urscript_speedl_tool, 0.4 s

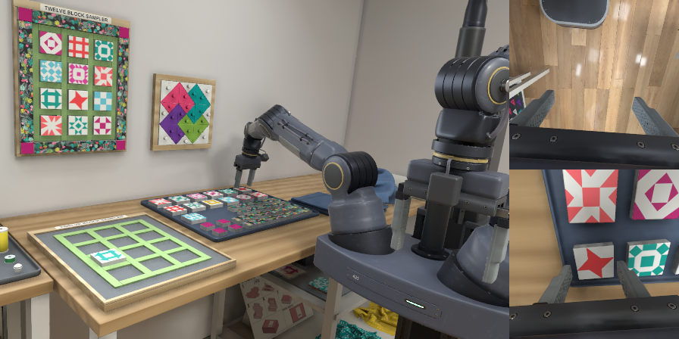R -10 380 1595, -11 99 10, -68 -1 -73, 63. L 268 192 500, 0 100 0, 70 0 -71, 110. Base. Camera 421, 2 19 98, 100 -9 0

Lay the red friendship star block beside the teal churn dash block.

speedl(in_tool([0.006, 0.000, 0.031, 0.00, 0.00, 0.00]), a=5) # right
rq_move(109) # right
speedl(in_tool([0.000, 0.000, 0.000, 0.00, 0.00, 0.00]), a=5) # left
rq_move(0) # left
set_base([0.000, 0.000, 0.000])
